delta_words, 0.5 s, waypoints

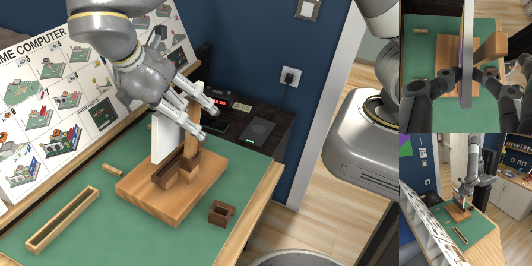R -32 447 655, 36 84 40, 84 -11 -53, 9, tips 0 -17 175, 30 94 176, 0 16 177, -30 99 175. Base. Camera 709, 5 61 79, 100 -8 0

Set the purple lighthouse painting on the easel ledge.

R right 6 down 5 near 3 ccw 2 tipright 1 close 9t500522489i500500500m500465481r500500500
